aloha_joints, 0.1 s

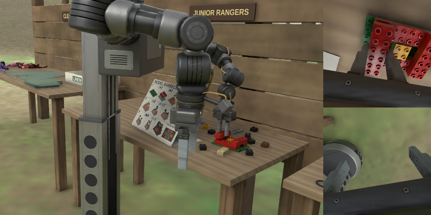R joints 117 79 -126 97 -79 4 108, 396 -595 253, 0 0 -100, 0 -100 0, 110. L joints 68 37 -102 103 -69 -23 33, 429 251 56, 0 0 -100, 85 -53 0, 31. Torso joints 806. Base. Camera 516 -1319 541, -25 94 -23, 97 26 3
[1.191, 0.638, -1.787, 1.806, -1.201, -0.398, 0.570, 0.28, 2.036, 1.370, -2.205, 1.698, -1.386, 0.068, 1.880, 1.00, 0.806, 0.000, 0.000, 0.000]

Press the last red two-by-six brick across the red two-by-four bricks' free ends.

[1.179, 0.635, -1.789, 1.790, -1.187, -0.405, 0.554, 0.00, 2.036, 1.371, -2.205, 1.698, -1.385, 0.068, 1.879, 1.00, 0.806, 0.000, 0.000, 0.000]
